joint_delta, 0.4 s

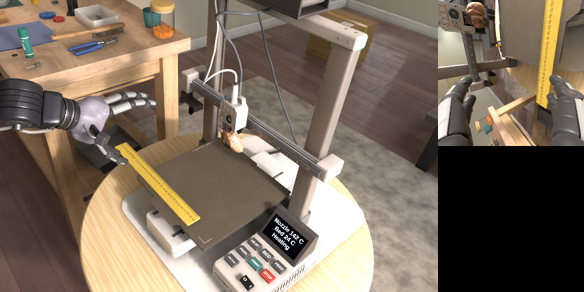R joints -54 57 49 41 -48 128, 394 678 107, 0 83 -56, 0 -56 -83, 126, tips 19 -74 146, 18 74 146, -18 74 146, -18 -74 146. Torso joints 745. Camera 1001 379 603, -57 53 -63, 64 76 6

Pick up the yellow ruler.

R500500500499499500499t500501500i500500500m500500500r500500501 T460
